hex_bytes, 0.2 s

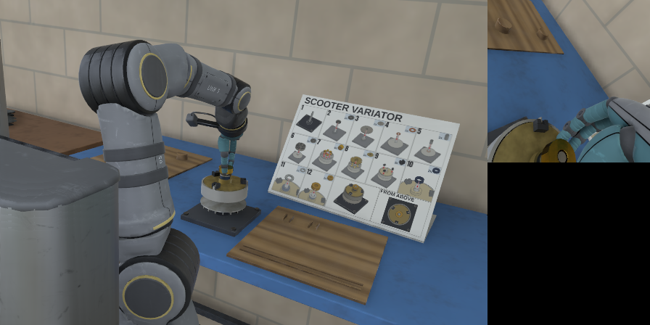R -11 327 911, -1 100 -1, 14 1 99, 27, tips 12 20 104, 20 59 105, 6 60 105. Base. Camera 456, 3 32 95, 100 -9 0

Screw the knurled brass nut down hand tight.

80B7FC8078067EDBCFDA28008008008047F47FF7F67EB7FD800800800
